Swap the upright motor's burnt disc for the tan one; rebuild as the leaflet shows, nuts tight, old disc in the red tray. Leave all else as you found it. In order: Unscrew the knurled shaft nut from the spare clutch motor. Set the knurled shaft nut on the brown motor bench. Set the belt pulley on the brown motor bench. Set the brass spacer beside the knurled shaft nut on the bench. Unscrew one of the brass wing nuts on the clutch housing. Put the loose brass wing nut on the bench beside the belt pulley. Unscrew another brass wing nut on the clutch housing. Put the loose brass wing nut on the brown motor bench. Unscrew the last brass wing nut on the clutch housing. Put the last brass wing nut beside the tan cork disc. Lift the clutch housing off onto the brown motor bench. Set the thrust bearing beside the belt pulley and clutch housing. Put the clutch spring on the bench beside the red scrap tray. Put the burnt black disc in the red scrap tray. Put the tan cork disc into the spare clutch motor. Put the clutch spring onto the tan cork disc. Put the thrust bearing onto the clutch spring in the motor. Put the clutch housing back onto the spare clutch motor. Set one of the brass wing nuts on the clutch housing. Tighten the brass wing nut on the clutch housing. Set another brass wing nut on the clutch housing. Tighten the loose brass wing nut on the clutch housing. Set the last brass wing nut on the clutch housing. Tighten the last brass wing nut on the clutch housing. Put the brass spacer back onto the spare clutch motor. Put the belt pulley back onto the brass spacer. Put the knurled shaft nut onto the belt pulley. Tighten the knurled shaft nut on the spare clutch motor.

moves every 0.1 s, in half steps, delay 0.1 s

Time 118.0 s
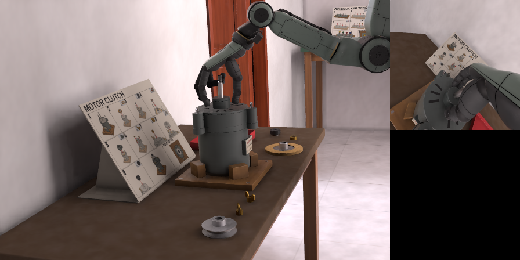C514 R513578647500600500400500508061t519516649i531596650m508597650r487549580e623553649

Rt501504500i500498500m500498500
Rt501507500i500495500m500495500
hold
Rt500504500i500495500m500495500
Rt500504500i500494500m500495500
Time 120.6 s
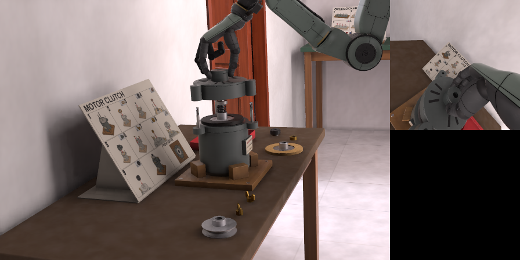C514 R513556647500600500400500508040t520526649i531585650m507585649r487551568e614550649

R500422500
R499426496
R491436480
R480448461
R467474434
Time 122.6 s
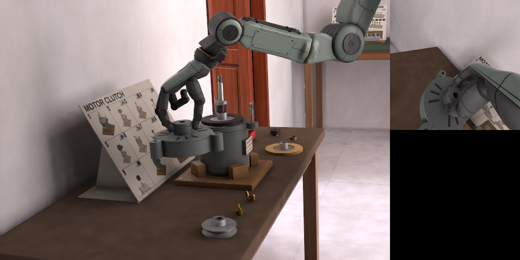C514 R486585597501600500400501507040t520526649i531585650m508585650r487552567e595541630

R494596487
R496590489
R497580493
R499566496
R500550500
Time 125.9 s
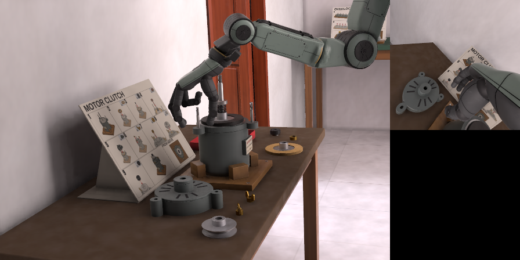C514 R496582614499600499400499507052t520520649i531591650m508592650r487549580e607548639

R533432564t500501500
R531432563t500501500m500499500
R531430561
R531432561t500501500i500499500m500499500
R531434561t500501500
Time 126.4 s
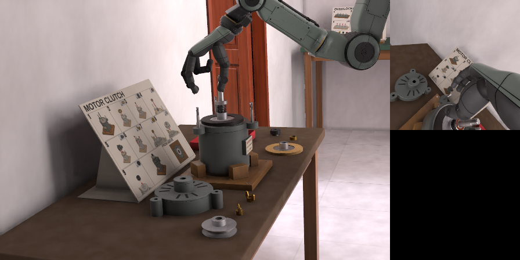C514 R505563631499600500400499508050t520521649i531591650m508590650r487549580e609549644

R530438559t500501500m500499500
R525454548t500501500
R519474537
R511502524
R504520511
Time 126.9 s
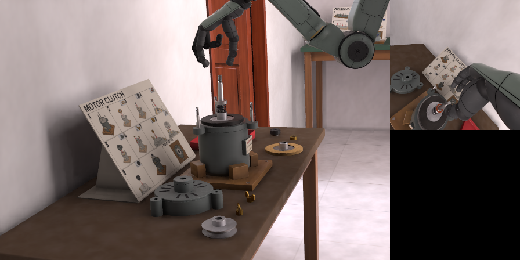C514 R513549646499600500400500508048t520523649i531590650m508589650r487549580e608549649

R501516504
R500506500
R500502500
hold
hold
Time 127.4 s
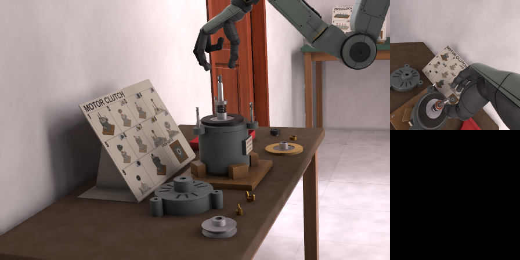C514 R513552647500600500400500508048t520523649i531590650m508589650r487549580e610549649

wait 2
R500518500
R500540500
R500562500
R500572500
R502576500
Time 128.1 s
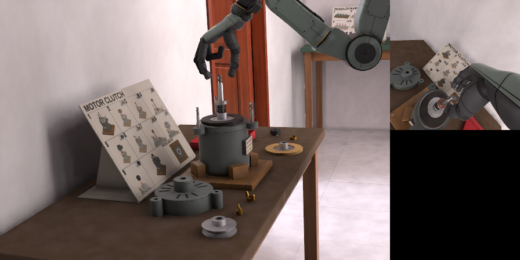C514 R513560647500600500400500508048t520523649i531590650m508589650r487549580e614551649

R502574500
R500558500
R500540500
R500520500
hold
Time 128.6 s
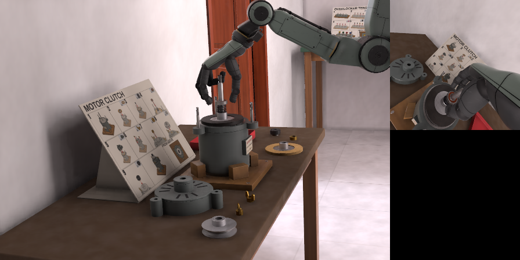C514 R513577647500600500400500508048t520523649i531590650m508589650r487549580e623553649

hold
Rt500502500i500497500m500498500
R500500500t500505500i500494500m500495500
Ri500493500m500495500
Rt500505500i500493500m500495500
Rt500504500i500493500m500495500
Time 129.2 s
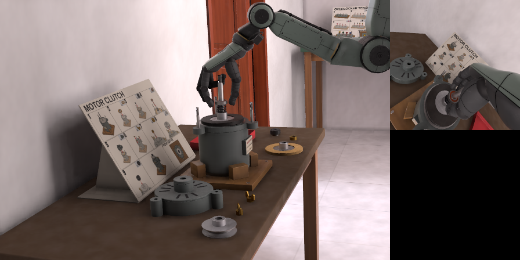C514 R513578647500600500400500508038t520527649i531583650m508584650r487549580e623553649

Rt500504500i500493500m500495500
Rt500505500i500493500m500495500
Rt499500500i500498499m500495500
Rm500495500
Rt500507499i499494499m500499499
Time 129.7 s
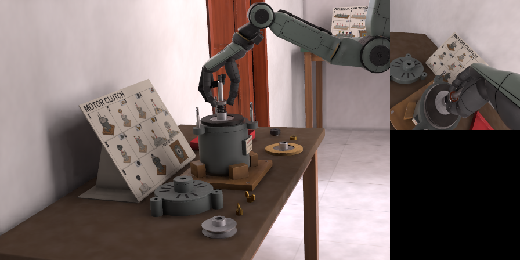C514 R513578647500600500400500508029t519530649i531577651m508578650r487549580e623553649

Rt501514497i499491498m500497498r500500497
R502500500t502517496i499490498m500495497r500500496
hold
Ri498490497m500493497r500500497
Rt502515496m499493498r500500497
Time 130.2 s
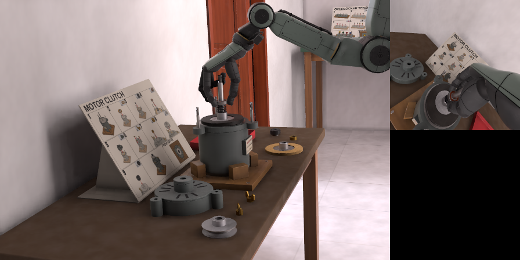C514 R513578647500600500400500508026t519532649i532576651m508577649r487549576e623553649

Rr500500497
Rr500501497
R500496500r500501497
R500478500
R500458500r500501497
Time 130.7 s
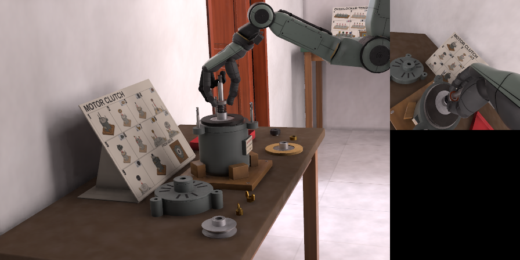C514 R513578647500600500400500508026t519532649i531575651m508577650r487550571e623553649

R502436500
R502422500
R500416500r500501499
R500422498t503517496i498489497
R499446482m500493497
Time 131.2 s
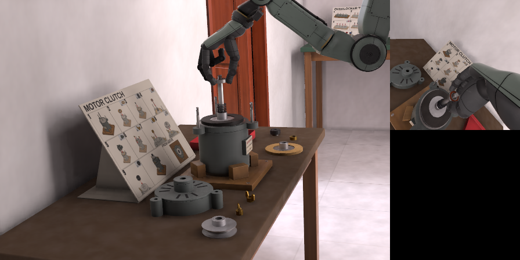C514 R513560647500600500400500508026t519532648i531575651m507577650r487551568e615551649

R495476463t503519495i498488496
R493510440t502520495i498487496m500492497
R493534424
R494546416t502521495
R495548412
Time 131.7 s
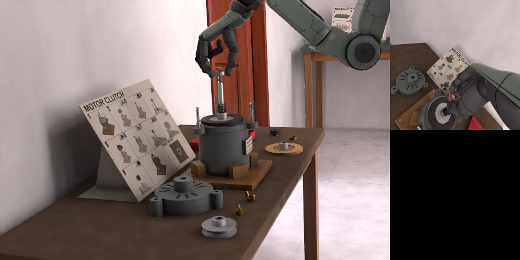C514 R512558632500600500400500508025t519531649i531575650m508577649r487552568e612550644

R493548410
R493548410
R493548410
R491548410
R491548410
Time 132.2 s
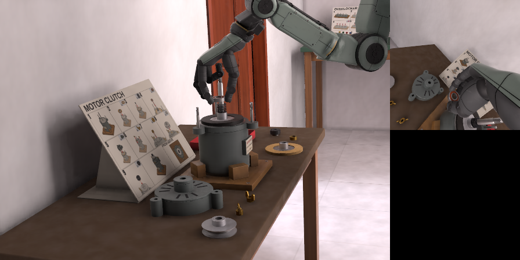C514 R510570610501600501400501508025t519532649i531575651m508577650r487552568e613550638

R493550410
R493552412
R493552414
R493554414
R493556414
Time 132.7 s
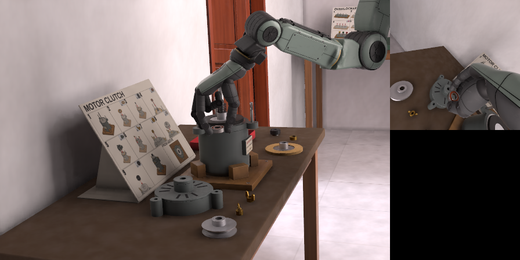C514 R507586582501600501400501508025t519532649i531575651m508577650r487552568e608546628

R492558416
R492558418
R494556420
R494556422t504521494
R494556434
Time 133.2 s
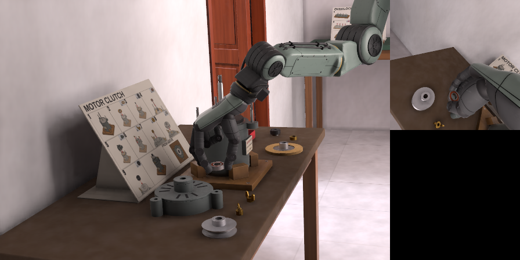C514 R506601561501600501400501508025t519532649i531575651m508577650r487552568e603541617

R494554445
R495548463
R498540484
R500528498
hold
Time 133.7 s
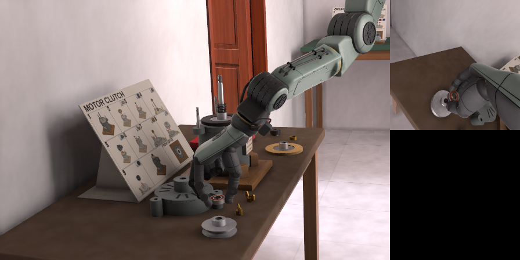C514 R505615548500600501400500507025t520532649i531575651m508577650r487552568e595533606

hold
hold
hold
R498516500
R500532500
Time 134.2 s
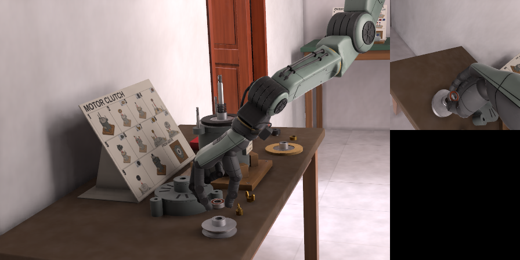C514 R504617548500600500400500507025t520532649i531575651m508577650r487552568e595532606

R500534500
R500528500t502516496i498490497m500494497
R500516500t501505499i499497499m500498499
Rt500499500i500501500m500501500
hold
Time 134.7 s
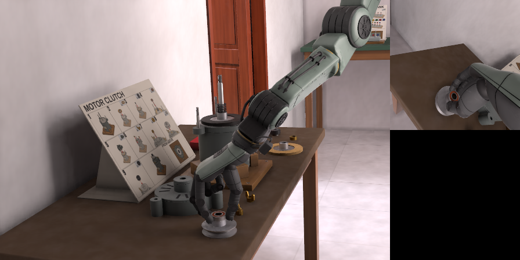C514 R504624548500600500400500507026t520531649i531576651m508577649r487552568e592529603

R502500502i500501500m500501500
Rt500500499m500501500
Rt500497500i500503500m500503500
Rt500494500i500508499m500507500r500499503
Rt500494500i499510499m500507500r500498507
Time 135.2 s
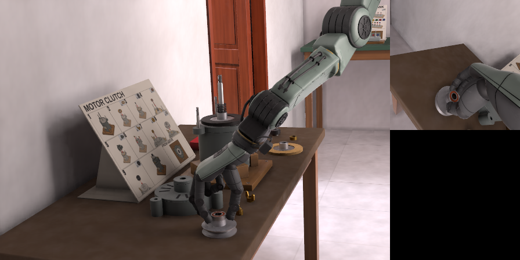C514 R504624548500600500400500507031t520529648i531578651m508579650r487552568e592529603

Rt500498500i499506499r500497508
Rt500501500r500499506
Rt500502500r500499505
Ri500499500
hold
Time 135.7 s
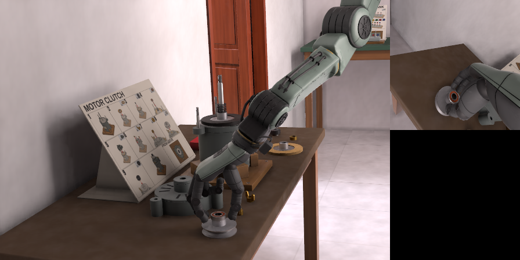C514 R504624548500600500400500507042t520525649i530587650m508586650r487549577e592529603

hold
R498478500
R500456502
R502448512
R505446523
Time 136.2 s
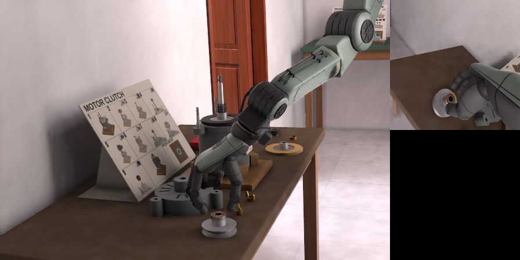C514 R504618549500600500400500508041t520526649i530586650m508586650r487548579e594532605

R503444531
R503448547
R504452565
R506450578
R508446584
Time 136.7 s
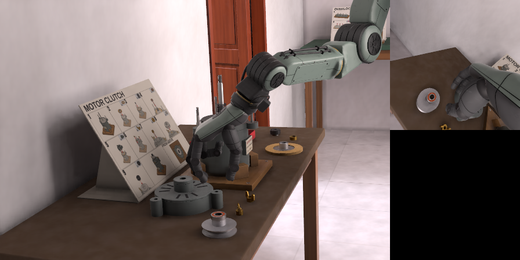C514 R506601564500600499400500508041t520526649i530586650m508586650r487548579e604543620

R507444588
R507444588
R507444588
R507442590i500501500
R507442590i500500501
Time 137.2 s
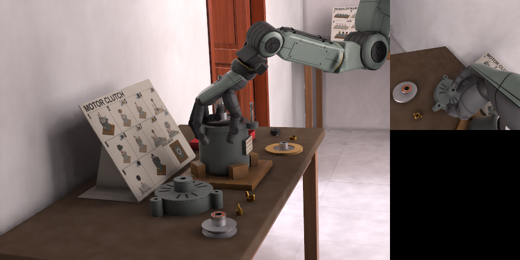C514 R508587585499600499400499507041t520526649i530586650m508586650r487548579e610548630

R507444588
R507444588i500499500
R507442588
R505442588
R507442590
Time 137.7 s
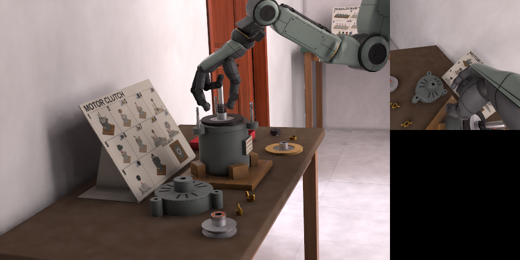C514 R510569612499600499400499507041t520526649i530585650m508586650r487548579e614550640

R507444590
R507444588
R507444588
R505442588
R504456578
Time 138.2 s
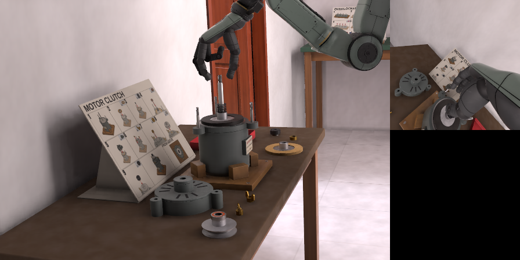C514 R512555634500600499400500507041t520526649i530585650m508586650r487548579e612550644

R504476565
R503510545
R501546522
R501572508
R500582502
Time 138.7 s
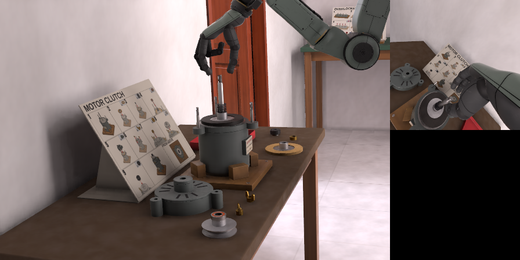C514 R513557647500600500400500507041t520526649i530585650m508586650r487548579e612550649

R500586500
R500586500
R502572500
R502554500
R500532500
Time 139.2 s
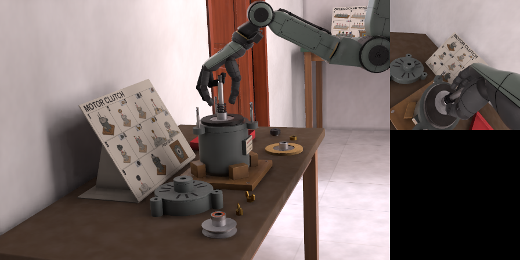C514 R513579647501600500400501507041t520526649i530585650m508586650r487548579e623553649

R500512500
hold
hold
Rt500504500i500496500m500496500
Rt500505500i500495500m500495500
Ri500495500m500495500
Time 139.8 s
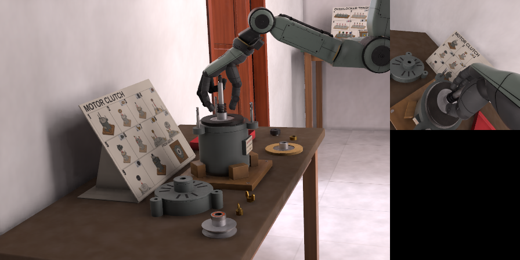C514 R513582647500600500400500508039t520527649i530585650m508585650r487548579e625553649

Rt500504500i500495500m500495500
Rt500504500i500495500m500495500
Rt499504500i500495500m500495500
Rt499504500i500495500m500495500
Rt500504500i500495500m500495500
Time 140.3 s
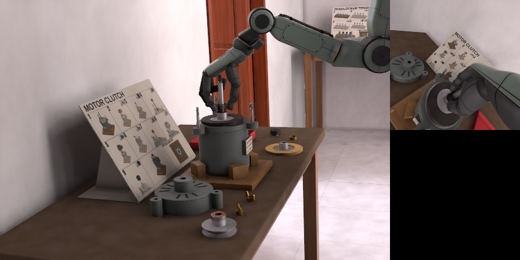C514 R513582647500600500400500508024t520534649i530576650m508577650r487548579e625553649

Rt500499500i500500499m500495500
Rt501504499i500497499m500499499
R500500500t501512497i499494498m500497498r500501498
Rt501518495i499491498m500494497r500500496
Rt501514496i499493498m500495498
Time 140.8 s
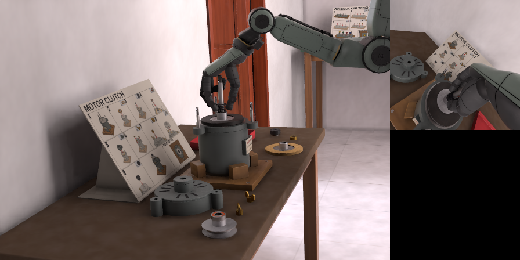C514 R513582647500600500400500508019t520535649i531574650m508574650r487548579e625553649

Rm500494498r500500497
Ri498493498r500500497
Rt501513497r500500497
Rt501514496i498492498m500493497r500501497
R500486500r500501497
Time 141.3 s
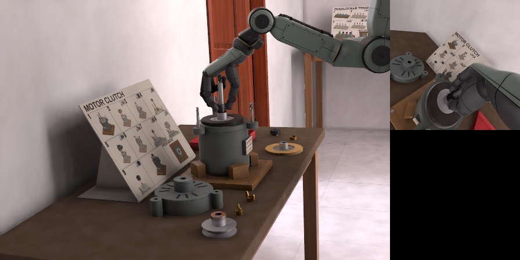C514 R513582647500600500400500508018t520536648i531573650m508573650r487548573e625553649

R500466500t501515496r500501497
R500444500r500501497
R500424500t501516496i499491497
R500416500t501517495m500492497r500501498
R498414500t501518495i498490497r499502499
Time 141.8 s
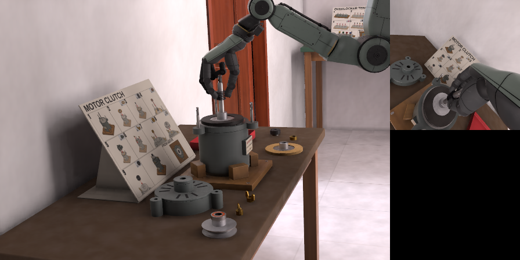C514 R513567647500600500400500508018t520537648i531573650m508573650r487550568e618552649

R499418504
R501424508
R500452524m499491496
R499490544
R502522565
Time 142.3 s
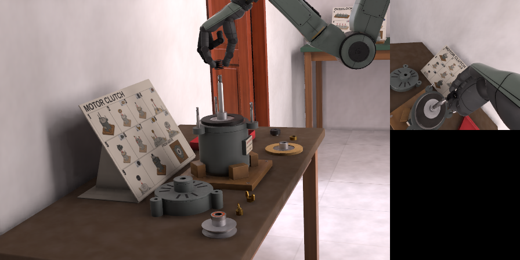C514 R513550649500600500400500508017t519537648i531573650m508573650r486552567e609549650

R502542579
R501556585
R501562585
R503568577
R502576569
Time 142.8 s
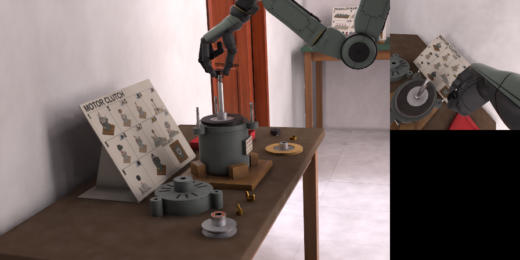C514 R513564673501600499400501507017t519537648i531573650m507573649r486552567e615551656

R501584559
R501592547
R503598537
R502600527
R501602520
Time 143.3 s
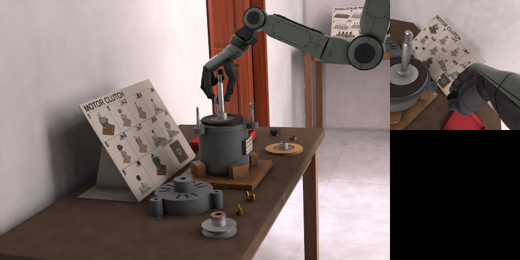C514 R514588687501600499400501507017t519537648i531573650m507573649r486552567e621552657

R500604516
R500602516
R500596514
R500588510
R501578506
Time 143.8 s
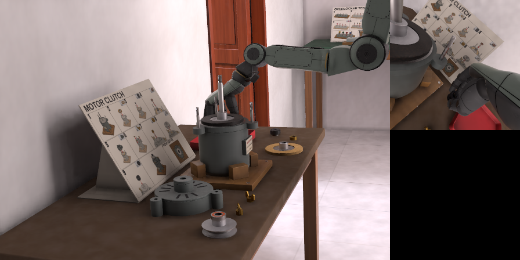C514 R514616691501600499400501507017t519537648i531573650m507573649r486552567e621552658

R500562502
R500548500t500517495m500492497
R500530498t500508498i499495499m500496499
Rt501500500i500501500m500499500
Rt500499500m500500499
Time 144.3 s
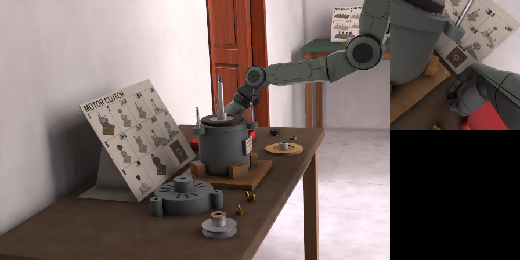C514 R514630692501600499400501508018t519537648i531573650m507573650r486552567e620551659

Ri500501500m500501500
Rt500500499i500501500m500501500
Rt500499500i500502500m500502500
Rt500495500i500506500m500506500r500499501
R500500500t500494500i500509499m500508499r500498505
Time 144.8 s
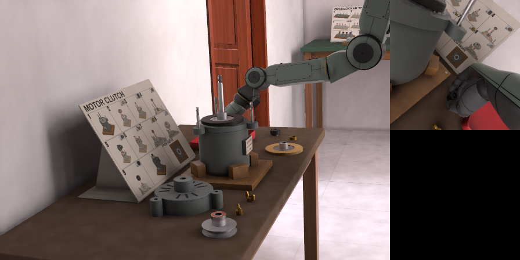C514 R514630692500600500400500508022t519534648i531576651m507575650r486552567e620551659

Rt500496500i500505499m500505500r501497508
Rt500499500m501502500r501497508
Rt500501500r500499506
Rr500500504
hold
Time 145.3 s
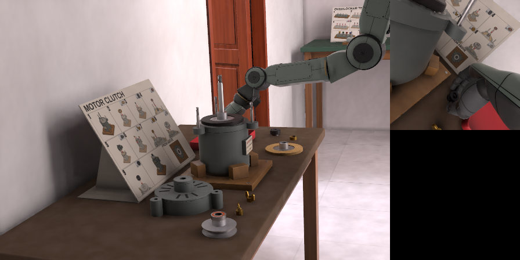C514 R514630692500600500400500508034t519529648i531583650m508582649r487548577e620551659

hold
R500478500r500500501
R500454500
R500430498
R501412494496500499500
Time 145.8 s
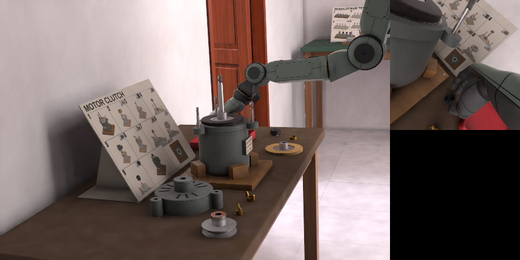C514 R514623692500600500400500508033t519530648i531583650m508582649r487549580e622552658

R500402488492500499500
R498398486490500499500
R498396484490500499500
R499396482490498500500
R499398478488498500500
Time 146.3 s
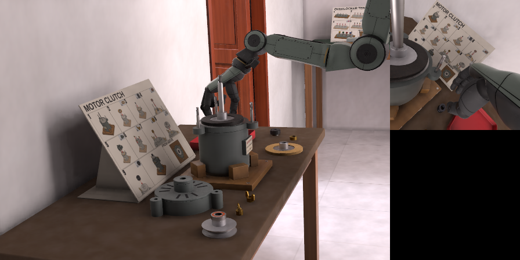C514 R514598688500600494400500508033t519530648i531583650m508582649r487549580e622552658

R500400472488500498500
R498404461488500498500
R497408451488500498500
R497416437488500498500
R497424429488498498500
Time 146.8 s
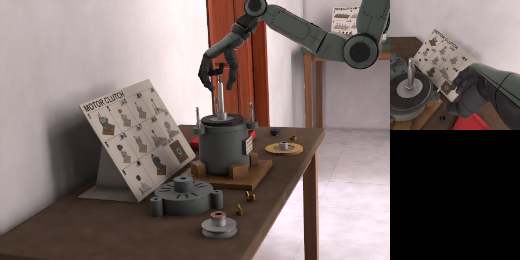C514 R514571679499599484400500508033t519530648i531583650m508582649r487549580e617551659

R498434421488498498500
R497440415488500498500
R496448417488500498500
R497458423490498500500
R499488441492498501500
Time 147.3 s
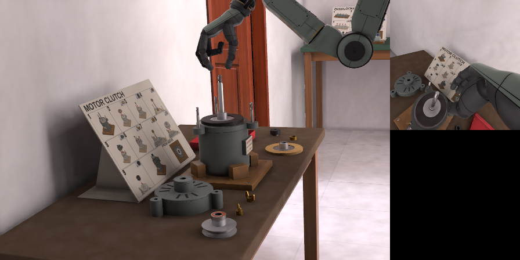C514 R513553657500597475400502508033t519530648i531583650m508582649r487549580e611549657

R500522462494500499500
R501556480
R499578494
R500586500
R500588502
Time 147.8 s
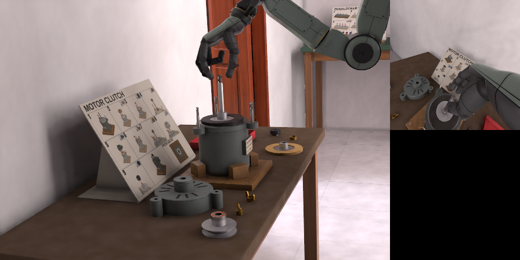C514 R513561647500596471400502507033t519530648i531583650m508582649r487549580e616551653

R502588500
R502582500
R500564500
R500546502
R500524500
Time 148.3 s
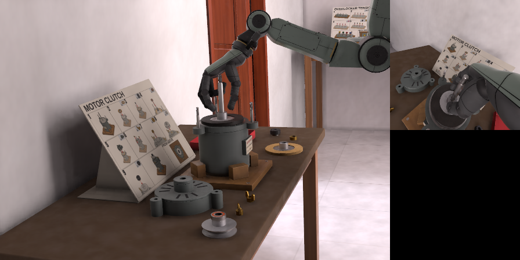C514 R513584647500596471400502507033t519530648i531583650m508582649r487549580e625553652

hold
hold
Rt500501500m500499500
Rt500504500i500496500m500496500
hold
